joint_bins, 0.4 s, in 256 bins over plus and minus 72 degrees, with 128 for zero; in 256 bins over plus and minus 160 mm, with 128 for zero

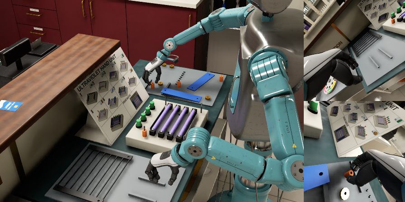R joints 57 57 -82 66 104 -26 -35, 531 -402 48, 0 0 -100, 89 45 0, 25, tips 15 27 124, 24 67 125, 6 67 125. L joints -24 48 36 124 62 -72 -5, 349 441 203, 0 0 -100, -98 18 0, 30, tips 15 -24 124, 23 -69 125, 7 -70 125. Torso joints 359. Base. Camera 227 1266 1070, 15 -81 -56, -99 -17 -2

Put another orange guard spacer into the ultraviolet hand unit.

126 126 129 125 130 128 125 41 128 131 128 128 125 128 128 123 128 128 128 128 128 128 128 128 79 128 128 128 128 128 128 128 128 128 128 128 128 128
